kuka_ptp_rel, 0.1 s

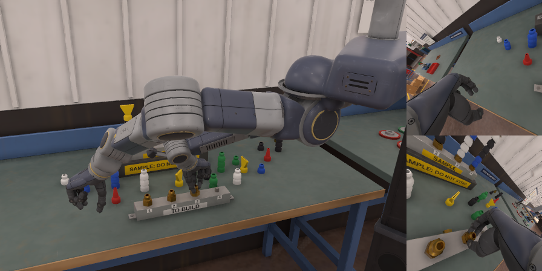R joints -51 71 -34 2 0 -100 121, 482 114 923, -5 -12 -99, 38 -92 10, 13, tips 14 30 124, 23 57 125, 5 58 125, -10 43 56, -22 42 50. L joints 68 99 -124 83 69 -29 56, 538 461 993, 0 0 -100, -94 -34 0, 38, tips 15 -20 124, 23 -74 125, 6 -73 125, -10 -40 66, -21 -39 60. Torso joints 685. Base. Camera -221 866 1555, 61 -68 -40, -74 -67 2

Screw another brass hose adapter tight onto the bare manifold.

R: PTP_REL {A1 -0.49, A2 0.49, A3 -0.06, A4 -1.43, A5 -0.06, A6 0.90, A7 -0.27}
R: GRIP(0.0)
R: SET_thumb({thumb_x -4.0, thumb_y -10.0, thumb_z 3.0})
R: SET_index({index_x 1.0, index_y 7.0, index_z 3.0})
R: SET_middle({middle_x 0.0, middle_y 4.0, middle_z 2.0})
L: GRIP(38.8)
